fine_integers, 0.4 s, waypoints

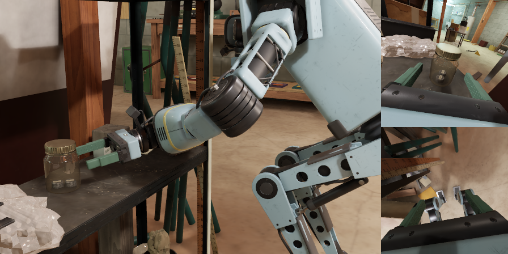R 311 -15 151, 0 0 -100, -3 -100 0, 96. L 482 575 71, 56 81 -18, 82 -57 1, 102. Camera -207 1316 401, 46 -85 -25, -88 -48 0
31120,-1482,15135,31396,-528,26,9637,48182,57498,7110,-18061,-9518,-15210,10167

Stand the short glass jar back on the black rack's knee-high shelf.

31119,-1493,15141,31397,-529,30,9637,45868,54339,8307,-18063,-9528,-15210,10167
